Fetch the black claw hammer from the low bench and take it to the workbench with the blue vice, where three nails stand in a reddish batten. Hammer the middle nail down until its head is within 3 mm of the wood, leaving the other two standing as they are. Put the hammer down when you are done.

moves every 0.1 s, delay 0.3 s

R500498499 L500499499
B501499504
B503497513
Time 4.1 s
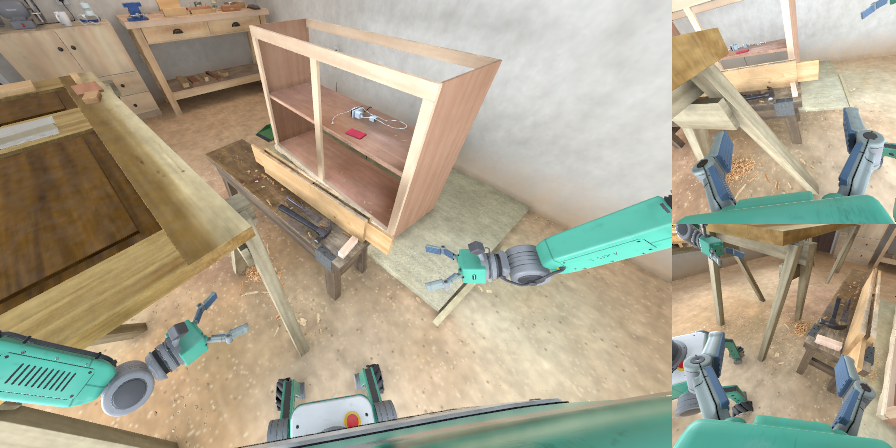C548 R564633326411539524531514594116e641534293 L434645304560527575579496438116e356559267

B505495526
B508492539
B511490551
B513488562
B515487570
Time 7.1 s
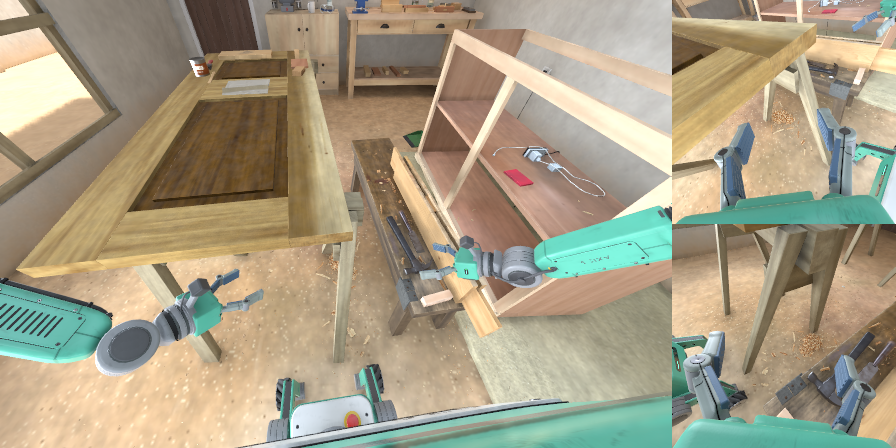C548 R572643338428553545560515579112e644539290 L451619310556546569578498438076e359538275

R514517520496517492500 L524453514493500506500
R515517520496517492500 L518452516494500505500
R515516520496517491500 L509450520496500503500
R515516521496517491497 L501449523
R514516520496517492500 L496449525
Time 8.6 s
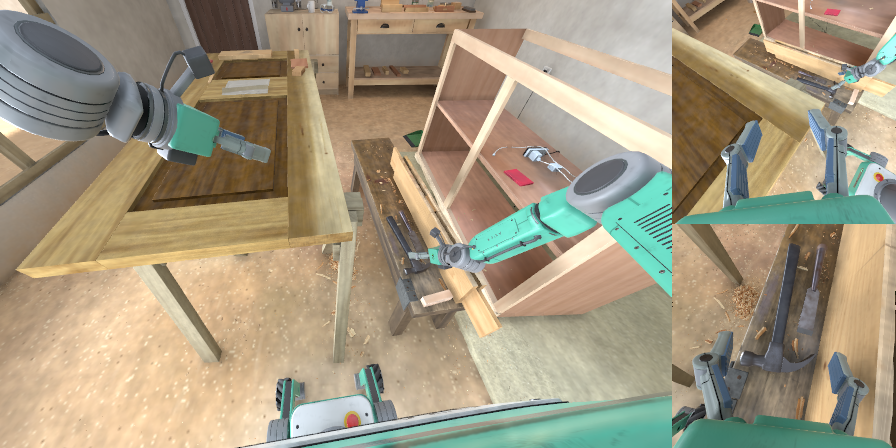C548 R588679367485577562597500523105e614556310 L465550340548564559577500437059e395462259

hold
hold
hold
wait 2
R499497499 L498498498
R498496499
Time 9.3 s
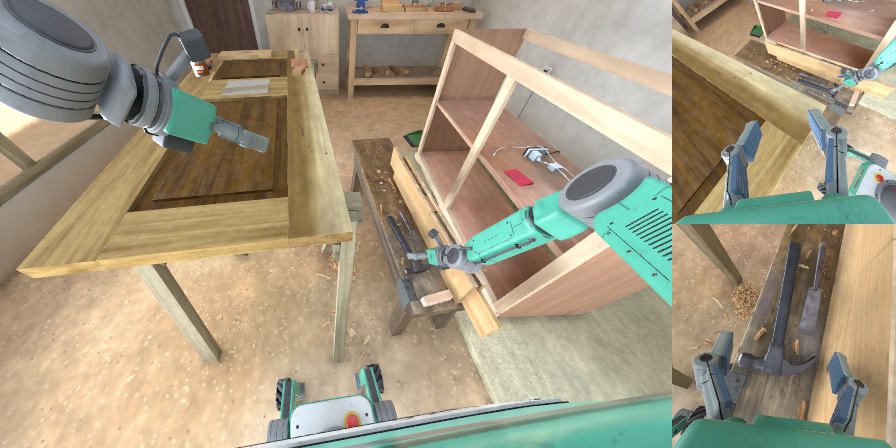C548 R588681368486577562597500523105e613559310 L465547342548564559578500437059e396460257

hold
hold
hold
R498511501500500500468
R495524503500500500460
R494534504500500500460
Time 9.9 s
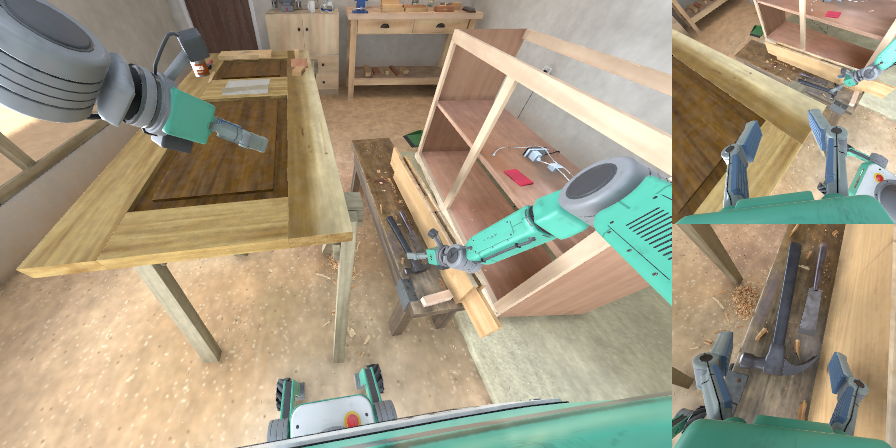C548 R588680368486577562597500523105e613558311 L465547341548564559578500437059e396460256

R495534505501500500460
R496531504501500500460
R497525504500500500463 L499498498
R499518503
R499513501
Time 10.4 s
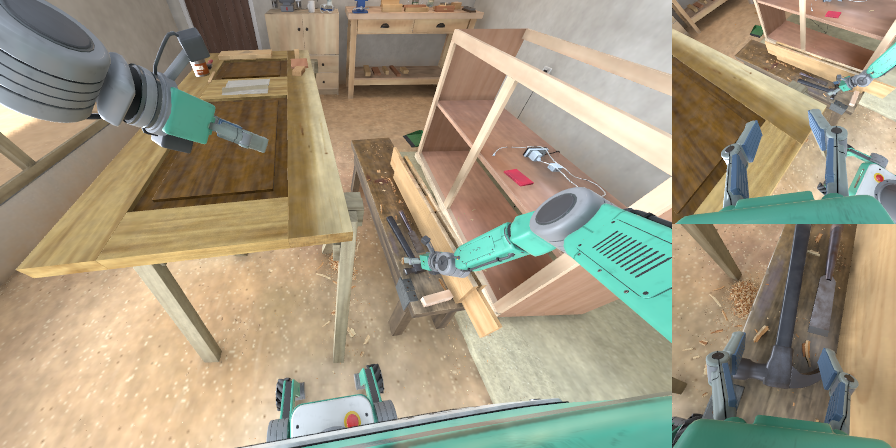C548 R586695370485577562597500523073e607571308 L465547341548564559578500437059e396460256

R500506500
hold
hold
R499498499501500499460
R499498499501500499460
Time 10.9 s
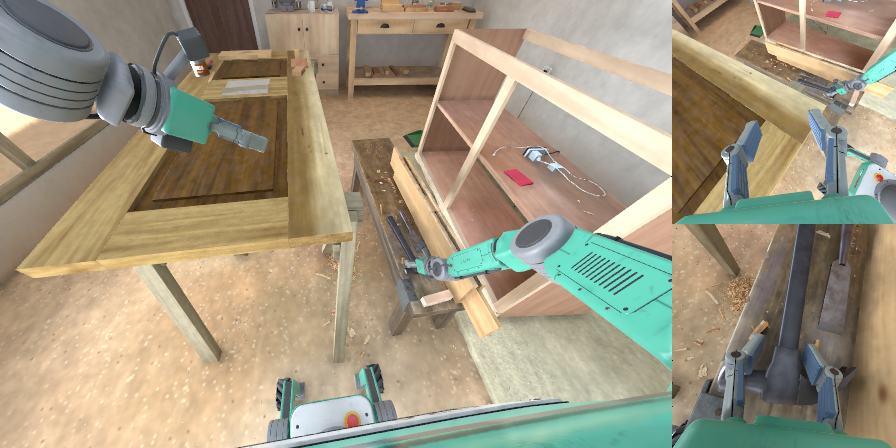C548 R586703371485577562597500523049e602583304 L465547341548564559578500437059e396460256

R499498499500500500460
hold
R500498499500500500460
R499498499500499500490
R499498499500499500490
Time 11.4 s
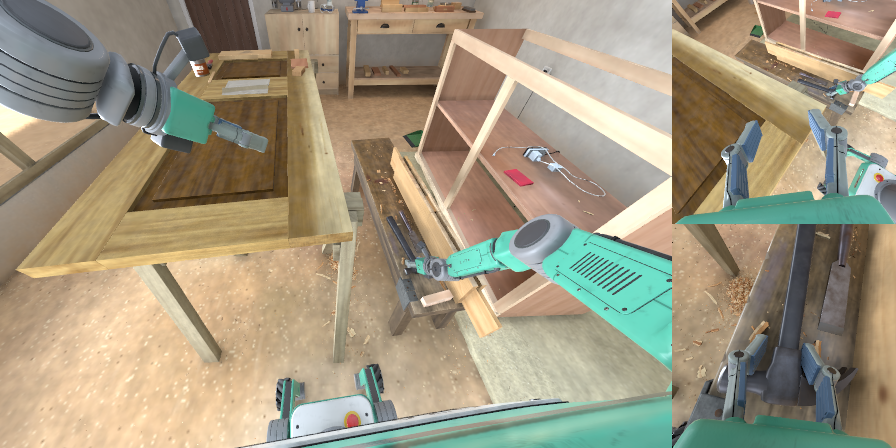C548 R586703371486577562597500522034e602583304 L465547341548564559578500437059e396460256

R499498499500500500490
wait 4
R499487499
R500475499
R500459502e516461515
R501448501
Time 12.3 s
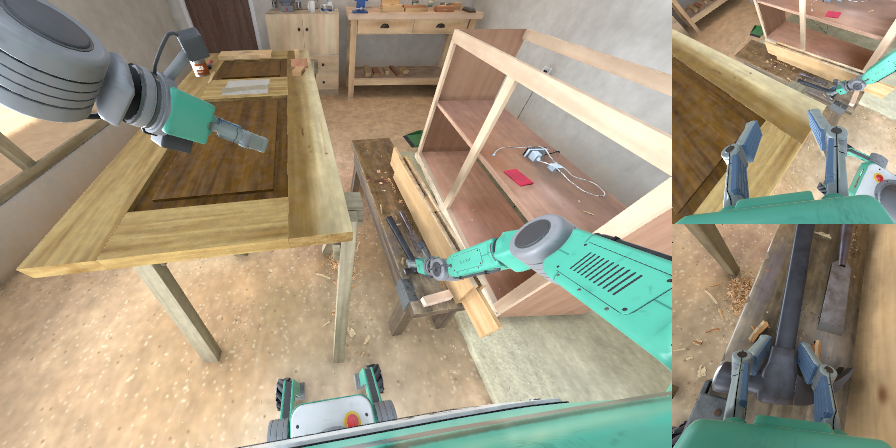C548 R586703371486577562597500523033e602583304 L465547341548564559578500437059e396460256

R500441501
R500439501
R499439501
R499439501e498441511
R500438501e487438512
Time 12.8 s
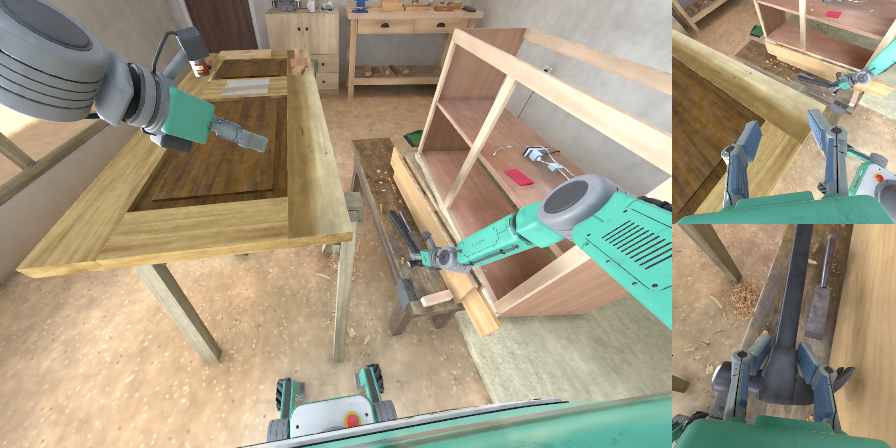C548 R586685370486578561597500523033e609563311 L465547341548564559578500437059e396460256

R500438502e479439510
R500439502e476441506
R499439501e474443502
R499439501e473445498
R499438501e472446494
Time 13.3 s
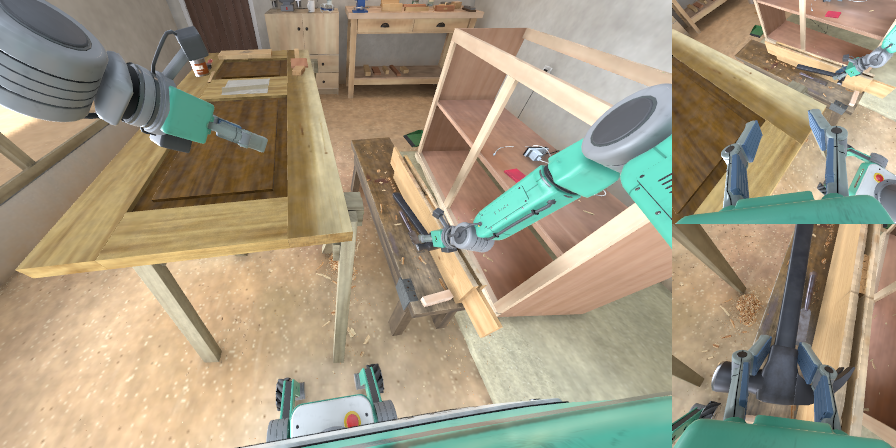C548 R586656370485578561597500523033e607532316 L465547341548564559578500437059e396460256

R499438501e479450489
R498438500e484451484
R495439498501498500500e489453480
R490440496502496500500e496455476
R482443492502494500500e501460474
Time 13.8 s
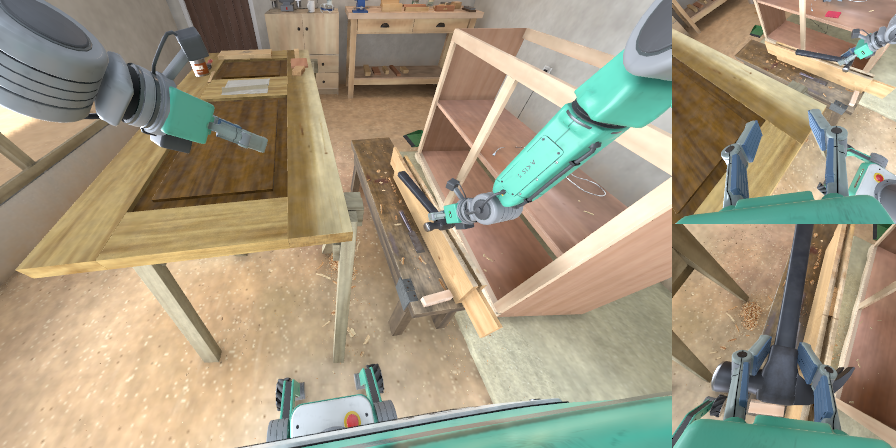C548 R586628370485578561597500523033e594504314 L465547341548564559578500437059e396460256

R475446488502491500500
R468451484501488501500
R464456481501487501500
R460460479501486501500
R458462478502484501500
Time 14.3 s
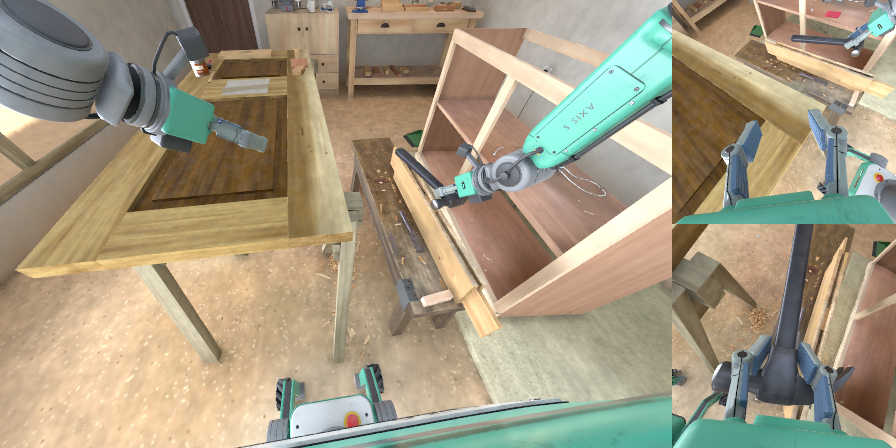C548 R579601367481578560595500531033e592480302 L465547341548564559578500437059e396460256

R457463478502484501500
R458464478501484501500
R460465479501485501500
R464468481501486501500
R471473485502489501500
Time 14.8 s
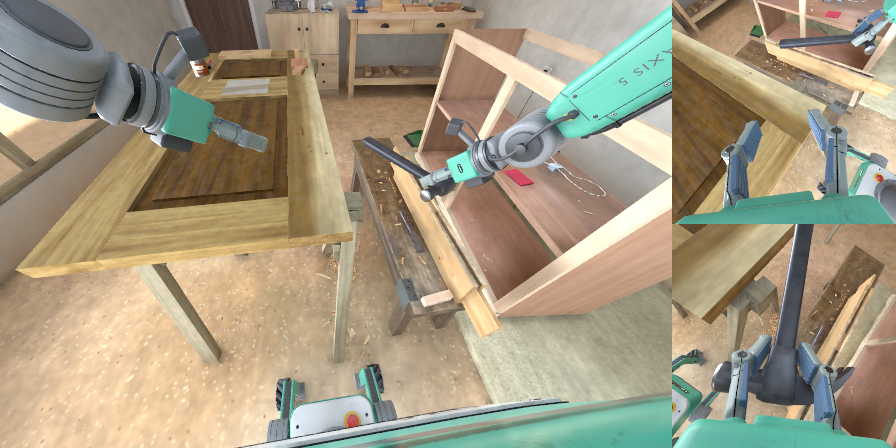C548 R560583358466577553584500554033e595468288 L465547341548564559578500437059e396460256

R478479489502492501500
R487486493501495501500
hold
hold
hold
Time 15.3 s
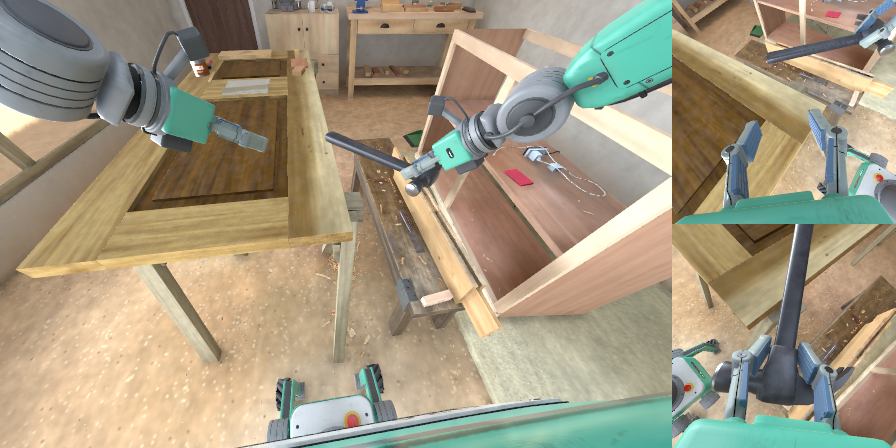C548 R544571350455577545571500571033e603464281 L465547341548564559578500437059e396460256

hold
R499493498501500501500e500498501 L499495498e501498503
R499487498e500492501 L500489498e501492503
R499480498e501485501 L500482498e501484503
R500474498e503481501 L499476498e501480502
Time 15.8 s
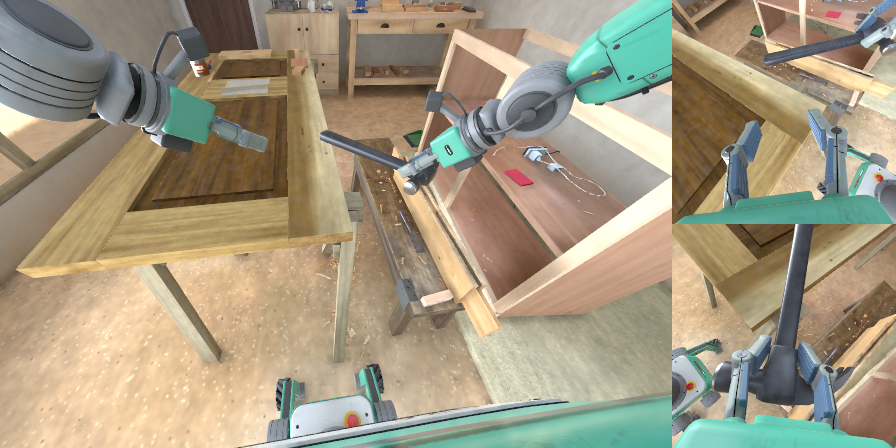C548 R543569349454577544569500572033e605465280 L465547341548564559578500437059e396460256

R500469498e506479499 L499471499e502476500
R500468498e506479498 L499470499e503475499
R499472498e503479500 L500474498e502477501
R499475499e501480502 L499477498e500479503
R499475499e501480502 L499477499e500480503
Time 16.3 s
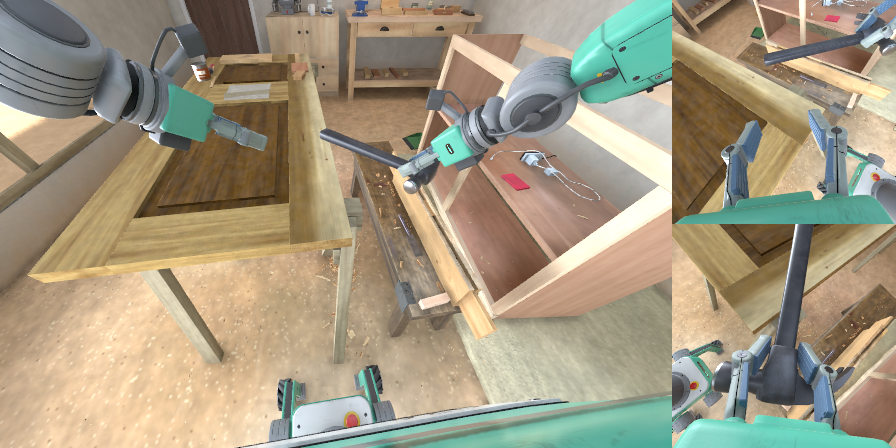C548 R543568349454577544569500572033e605465279 L465546341548564559578500437059e397460255

R500475499e502480501 L499477499e500480503
R500475498e502480501 L500477498e500480503
R500476498e501480502 L500477498e500480503
R499475498e501480502 L499477498e500480503
R499475498e501480502 L499477498e500480503
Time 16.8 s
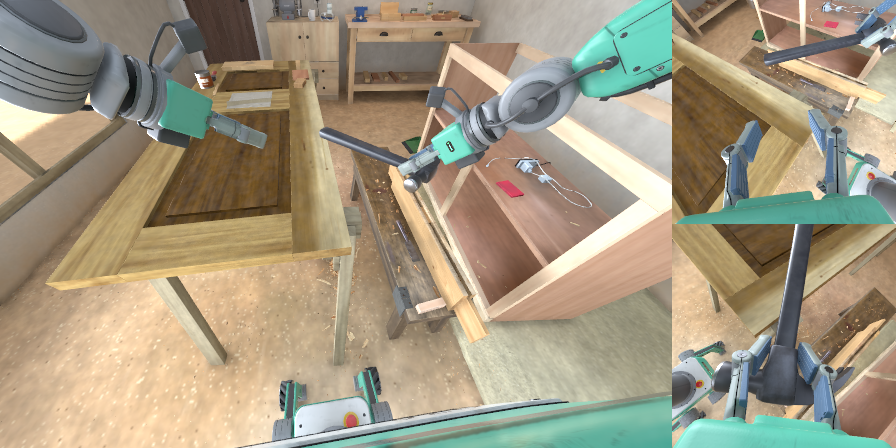C548 R543568349454577544569500572033e606465279 L465545341548564559578500437059e397459255

R499474498e501479501 L499477498e500479503
R499476498e500479502 L499477498e500480504
R500479498e498480505 L499481498e498482506
R500486498e497485505 L499488498e497488508
hold
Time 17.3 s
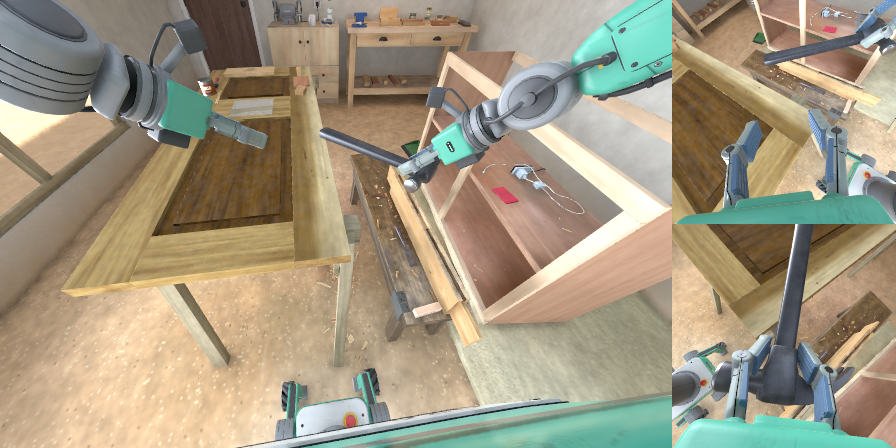C548 R543568349454577544569500572033e606465279 L465545341548564559578500437059e397459255

hold
hold
hold
L499497498
B500501501
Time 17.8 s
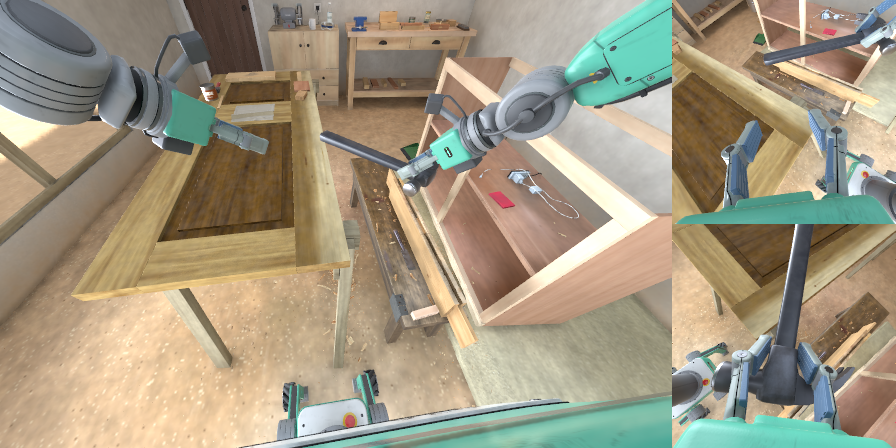C548 R543570349454577544569500572033e604465280 L465548341548564559578500437059e396460256

L499498499 B501504503
B502510505
B503517508
B505524512
B506530516
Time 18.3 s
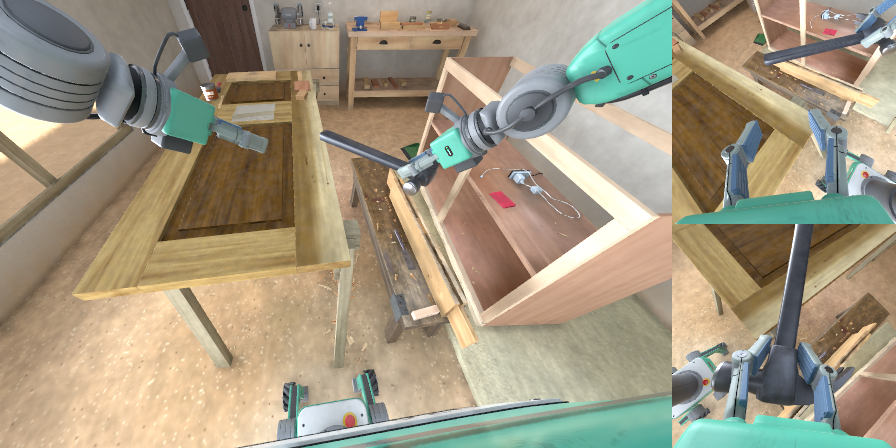C548 R543570349454577544569500572033e604465280 L465547341548564559578500437059e396460256

B507536520
B508541522
B509546525
B510550528
B510556531
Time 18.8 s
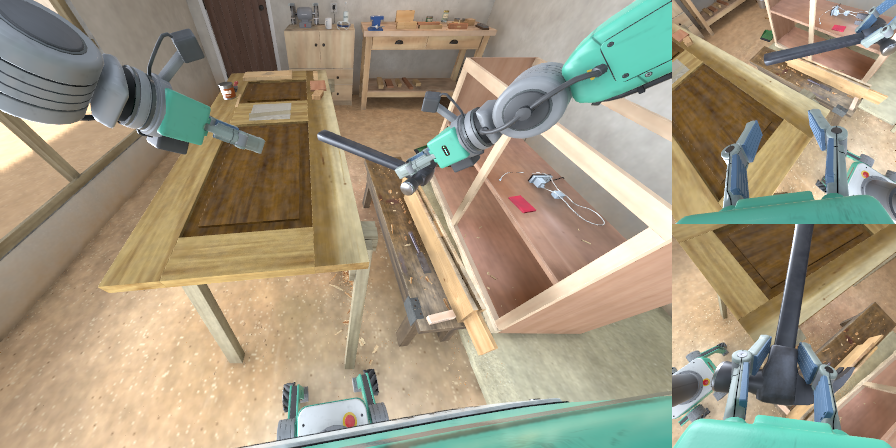C548 R541570349454577544569500572033e601464280 L463547341548564559578500437059e393461255

B511560533
B511565535
B512568537
B513571538
B513573540
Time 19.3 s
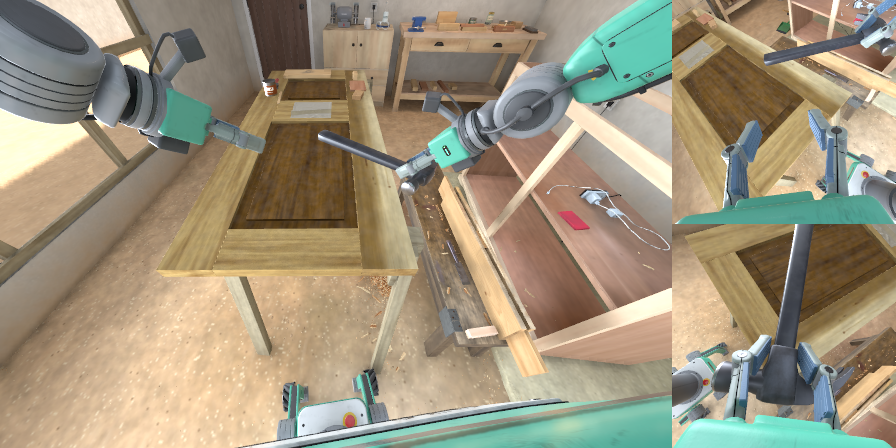C548 R541570349454577544569500572033e601465280 L464547341548564559578500437059e393461255

B513575541
B513576542
B514576541
B513576542
B513576542
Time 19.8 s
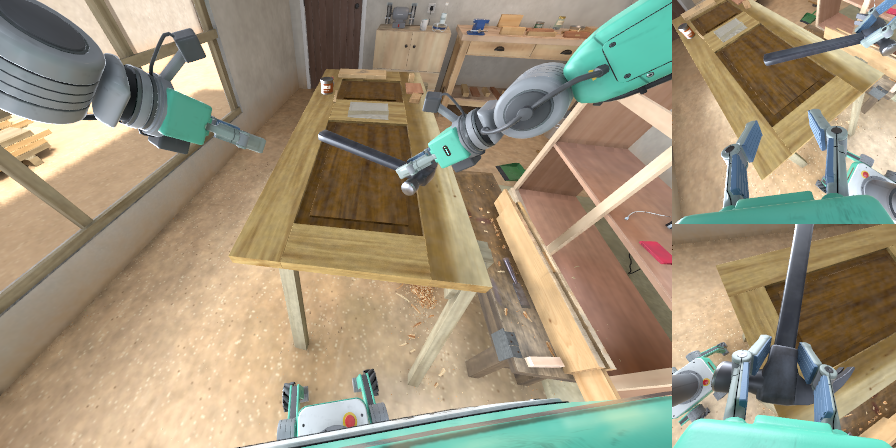C548 R542570349454577544569500572033e602465280 L464547341548564559578500437059e394461255

B513576541
B513574540
B513572539
B512569538
B512566536
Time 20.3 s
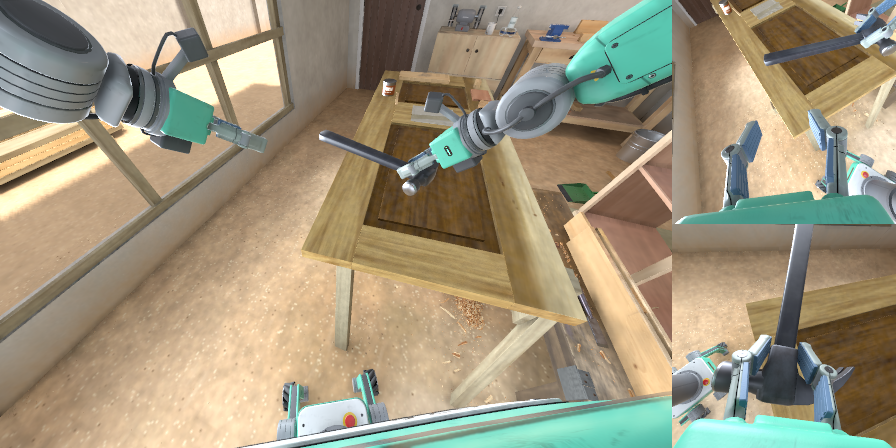C548 R542570349454577544569500572033e604465280 L465547341548564559578500437059e396460256

B511562534
B511557531
B510553529
B509548526
B508543524
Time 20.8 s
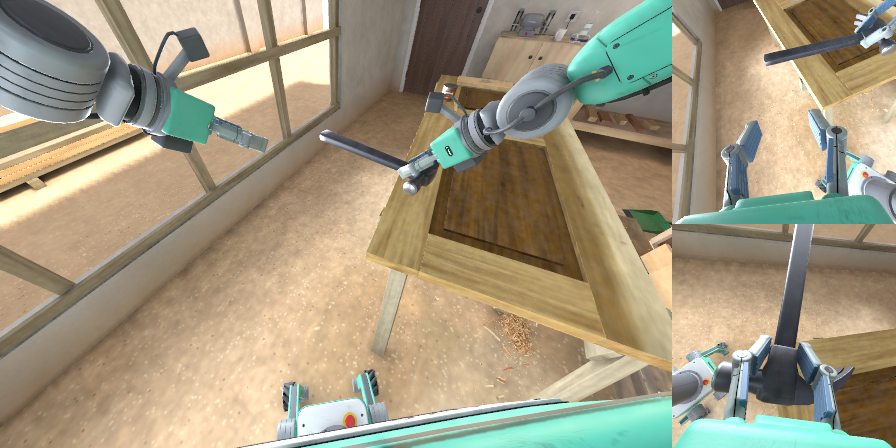C548 R543569349454577544569500572033e605465280 L465547341549564559577500437059e397460256

B507537520
B506531517
B505525514
B504519511
B503512507
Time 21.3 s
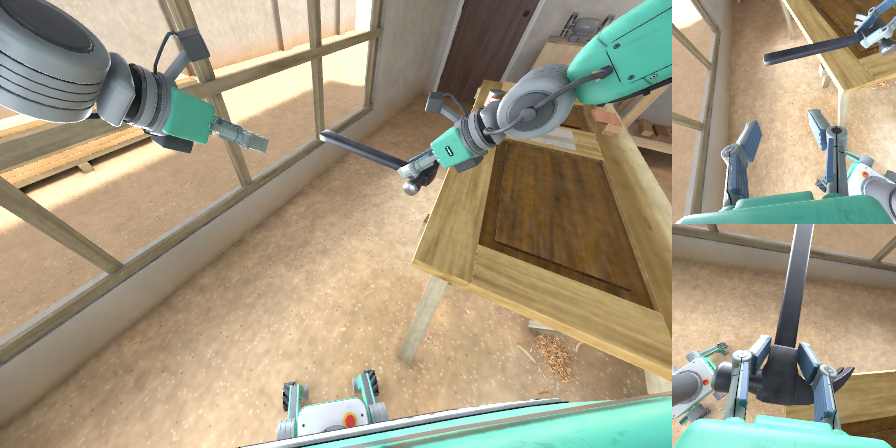C548 R543569349454577544569500572033e606465280 L465547341549564559577500437059e398460256

B501506503
hold
hold
hold
hold
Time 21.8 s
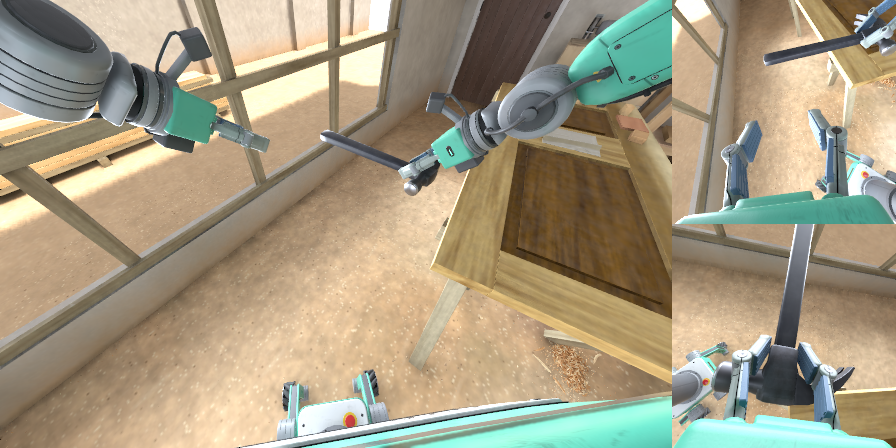C548 R544569349454577544569500572033e607465280 L466547341549564559577500437059e399460256

hold
hold
hold
hold
hold
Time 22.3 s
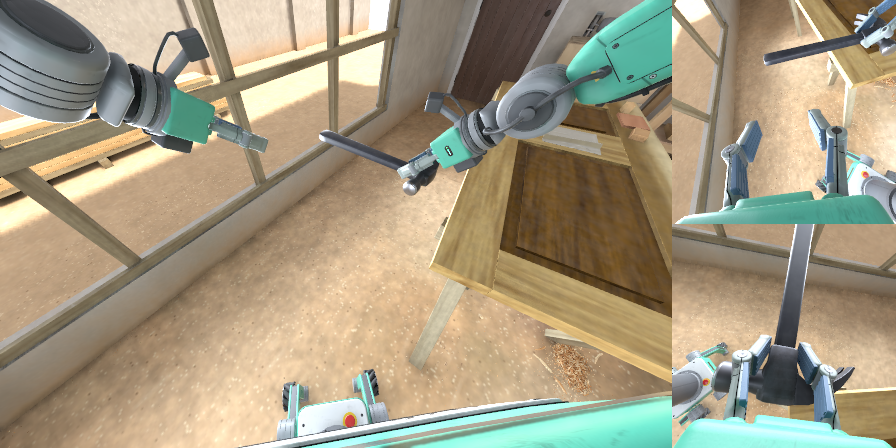C548 R543570349454577544569500572033e604465280 L465547341548564559578500437059e396460256

hold
B502501499
B507502496
B514504493
B520506490
B526509487
